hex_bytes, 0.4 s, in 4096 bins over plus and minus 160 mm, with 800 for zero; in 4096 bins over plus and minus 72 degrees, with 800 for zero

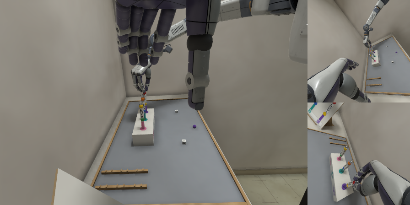R -61 221 686, 0 100 0, -72 0 -69, 5, tips 15 34 125, 24 53 126, 7 55 125, -10 40 66, -22 39 59. L 16 45 197, -11 97 23, 39 26 -88, 96, tips 15 12 123, 21 -106 124, 4 -106 125, -13 -107 122, -28 -104 102. Base. Camera 408, -3 39 92, 100 7 0

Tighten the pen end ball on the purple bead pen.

7FB7FE807800801908FFF80185E7DB7F47C97E67F47BF7E38008017C980D80F7D3800800800800800800000800800800800800800800800800800800800800800800800800800
